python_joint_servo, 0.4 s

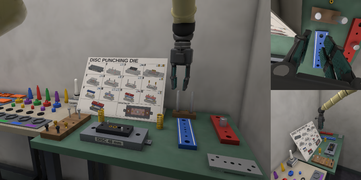R joints 151 25 -14 93 -17 -52 6, 719 -555 963, 0 0 -100, -34 -94 -1, 31. Torso joints 521. Base. Camera 21 -429 1114, 97 8 -24, 8 -100 0
arm.servo_j([2.628, 0.432, -0.242, 1.629, -0.297, -0.914, 0.097])
arm.gripper.move(0.031)
torso.move(0.521)
base.move(0.000, 0.000, 0.000)

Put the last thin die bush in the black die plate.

arm.servo_j([2.571, 0.489, -0.208, 1.482, -0.333, -0.988, -0.042])
